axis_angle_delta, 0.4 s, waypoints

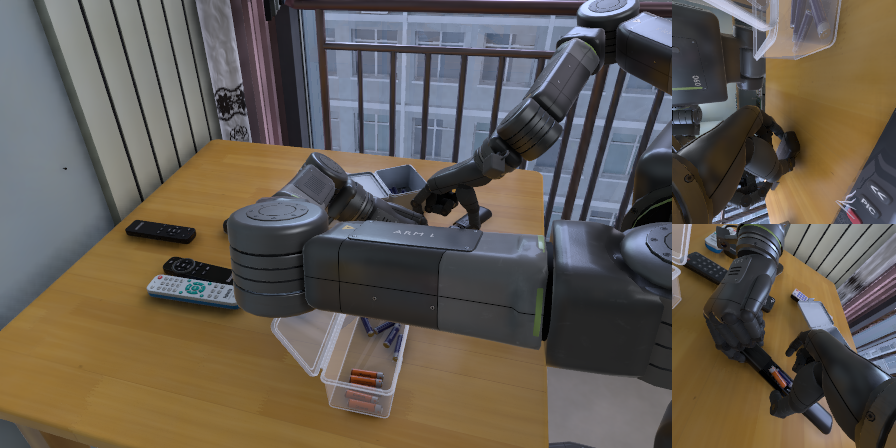R 420 -64 39, -2 11 -99, 98 18 0, 40, tips 14 9 117, 15 84 117, 6 44 73, -10 40 64, -21 39 58. L 429 5 13, -5 -65 -76, 100 -8 0, 17, tips 12 -25 124, 14 -69 125, 7 -45 62, -10 -43 55, -22 -42 51. Base. Camera 54 589 573, 56 -59 -58, -75 -66 -5

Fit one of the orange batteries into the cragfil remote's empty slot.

right position: -0.1 -0.4 0.3; rotation: -0.16 0.14 0.98 25.7; gripper: 4.1; thumb: 0.1 -0.1 0.0; index: 0.0 0.2 0.1; middle: 0.0 0.0 0.1; ring: 0.0 0.1 0.1; little: 0.0 0.0 0.1
left position: 0.0 -0.1 -0.6; rotation: 0.85 -0.06 0.52 0.2; gripper: 0.2; thumb: 0.8 -3.9 -1.7; index: 0.8 4.0 -1.9; middle: 0.0 0.1 0.1; ring: 0.0 0.0 0.0; little: 0.0 0.0 0.0
base: 0.0 0.0 0.0
